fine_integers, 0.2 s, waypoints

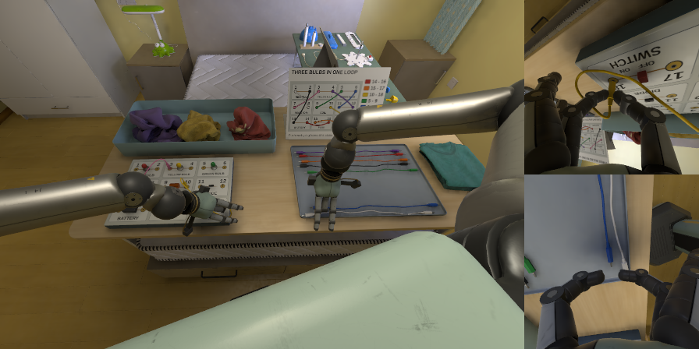R 378 -317 62, -4 1 -100, -93 36 4, 18, tips 0 -19 129, 23 103 129, 0 17 130, -23 102 129. L 476 14 67, 32 -42 -85, 76 65 -4, 4, tips 0 11 144, 23 -78 145, 0 -11 146, -23 -77 146. Base. Head -19 54. Camera 122 -24 686, 55 -19 -81, -32 -95 0
37846,-31665,6232,17576,-25720,-551,1781,0,-1881,12916,2303,10287,12898,0,1670,13038,-2303,10238,12881,47554,1425,6679,10821,24013,-3606,358,0,1071,14364,2303,-7799,14475,0,-1058,14647,-2303,-7736,14557,0,0,0,-3229,9443

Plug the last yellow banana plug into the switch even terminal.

37918,-31665,6190,17572,-25712,-561,1783,0,-1873,12921,2303,10219,12910,0,1678,13031,-2303,10217,12921,47409,1656,5208,10864,24107,-3568,0,0,-1022,13242,2303,-7809,14467,0,2471,12463,-2303,-7727,14564,10,-3,3,-3213,9442
